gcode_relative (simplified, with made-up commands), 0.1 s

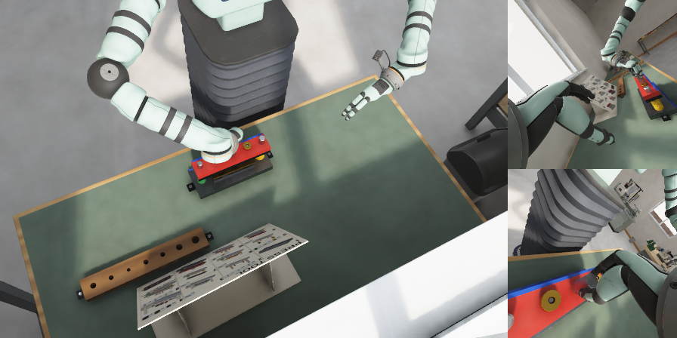R 370 -202 149, -3 -2 -100, -52 85 0, 11, tips 12 22 104, 13 53 105, 6 38 53. L 456 125 254, 0 -53 -85, -37 79 -49, 69, tips 13 2 105, 20 -80 105, 5 -81 105. Base. Camera 923 -454 1229, -38 23 -89, 44 90 4

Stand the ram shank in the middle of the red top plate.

T1 G91 G1 X0.1 Y-1.0 Z-0.2 A-0.1 B0.1 C-11.3 S0.0
T2 G91 G1 X0.0 Y0.0 Z0.0 A0.0 B0.0 C0.0 S69.3
